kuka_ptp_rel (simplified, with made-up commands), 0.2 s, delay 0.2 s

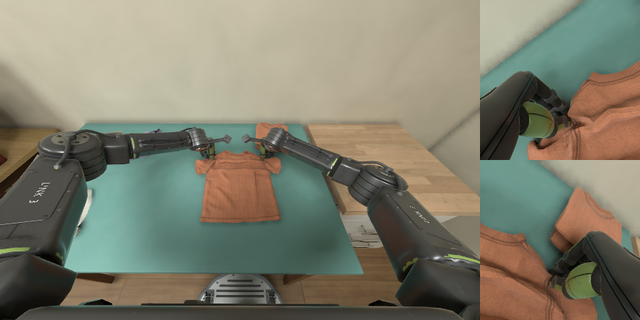R joints 65 24 -77 75 36 -65 64, 625 -107 816, 0 5 -100, 99 -11 0, 0, tips 16 38 125, 21 51 126, 3 48 126, -12 47 121, -28 49 109. L joints 84 27 -109 77 51 -50 79, 623 133 816, 1 -5 -100, -99 -11 0, 0, tips 16 -39 125, 21 -53 126, 4 -50 126, -12 -47 122, -28 -49 109. Torso joints 402. Base. Head 0 48. Camera 102 0 1369, 67 0 -74, 0 -100 0

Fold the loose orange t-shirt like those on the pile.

R: PTP_REL {A1 -0.04, A2 0.06, A3 -0.01, A4 0.23, A5 -0.08, A6 -0.11, A7 0.13}
L: PTP_REL {A1 0.12, A2 0.14, A3 0.04, A4 0.34, A5 -0.04, A6 -0.18, A7 0.10}
